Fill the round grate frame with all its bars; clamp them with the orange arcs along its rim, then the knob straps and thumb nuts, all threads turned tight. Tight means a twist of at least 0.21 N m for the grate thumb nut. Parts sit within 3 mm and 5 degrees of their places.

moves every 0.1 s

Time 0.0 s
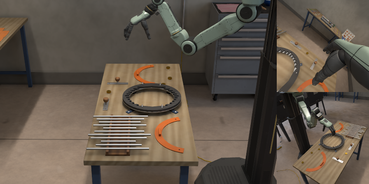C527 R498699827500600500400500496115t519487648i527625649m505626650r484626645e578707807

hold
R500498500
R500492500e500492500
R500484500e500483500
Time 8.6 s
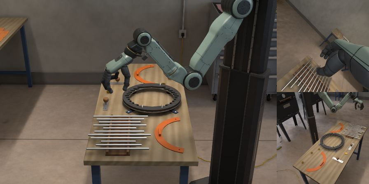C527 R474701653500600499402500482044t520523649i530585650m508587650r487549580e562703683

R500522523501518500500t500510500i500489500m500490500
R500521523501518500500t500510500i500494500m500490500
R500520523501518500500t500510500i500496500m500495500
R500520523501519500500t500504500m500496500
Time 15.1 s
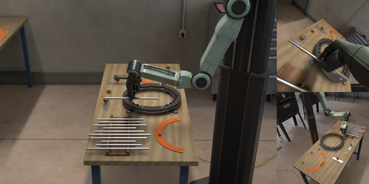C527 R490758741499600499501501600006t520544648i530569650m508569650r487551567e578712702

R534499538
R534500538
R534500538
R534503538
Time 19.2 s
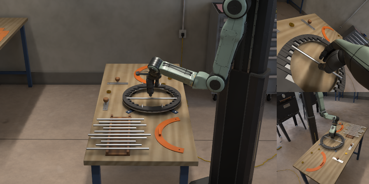C527 R516766770499600500501500600015t519539648i530574651m508574650r487550577e600717705

R475473469
R469483462
R468492459
R467497458
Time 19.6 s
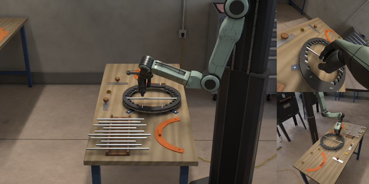C527 R502757752499600501501499600015t519539648i531574650m508574650r487548579e591716705

R467499458
R467499458499500499500
R467500458
R467501458
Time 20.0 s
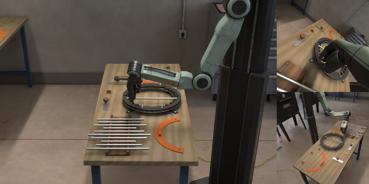C527 R488757734500600501502499600015t519539648i531574650m508574650r487548579e578712701

R468503458
R469507461
R472513464
R479516473
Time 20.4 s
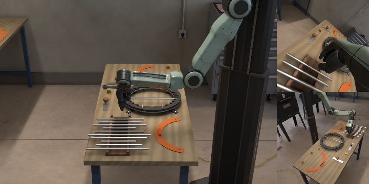C527 R475762717500600500502500600015t519539648i531574650m508574650r487548579e565707695

R488517485
R496514494
hold
hold
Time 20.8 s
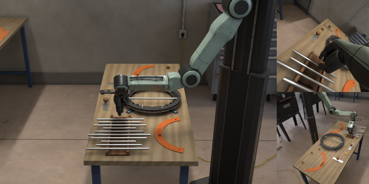C527 R473766715500600500502500600015t519539648i531574650m508574650r487548579e562705694

hold
R500500500
hold
hold
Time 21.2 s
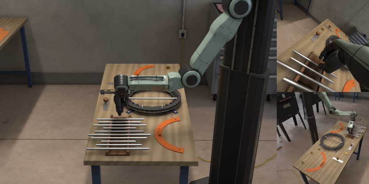C527 R473766715500600500502500600015t519539648i531574650m508574650r487548579e562705694

R501506500
R501513499
R501519499
R501522499
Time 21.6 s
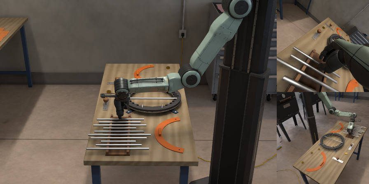C527 R473773714500600500502500600015t519539648i531574650m508574650r487548579e562705694

R501519499
R501513500
R501507500
Rt500497501
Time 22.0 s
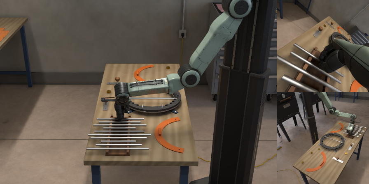C527 R473777715500600500502500600013t520542648i531574650m508574650r487548579e561704694

hold
Rt500496501
Rt500495501
hold
Rt500494501
hold
Rt500497501i500499500m500497499
